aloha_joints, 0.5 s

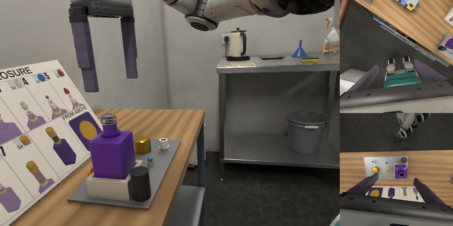R joints -58 80 84 116 -83 115 -113, 285 -486 243, 0 0 -100, 76 65 0, 128. L joints 123 15 -78 100 -54 103 -87, 305 13 384, 0 0 -100, 0 -100 0, 128. Torso joints 389. Base. Camera 407 30 326, -40 -86 -30, -90 44 -6
[2.149, 0.265, -1.353, 1.745, -0.940, 1.795, -1.523, 1.00, -1.009, 1.388, 1.459, 2.027, -1.456, 2.007, -1.971, 1.00, 0.389, 0.000, 0.000, 0.000]

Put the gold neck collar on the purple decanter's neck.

[2.148, 0.265, -1.353, 1.746, -0.941, 1.795, -1.522, 1.00, -0.921, 1.220, 1.242, 1.996, -1.653, 1.921, -1.420, 0.54, 0.389, 0.000, 0.000, 0.000]
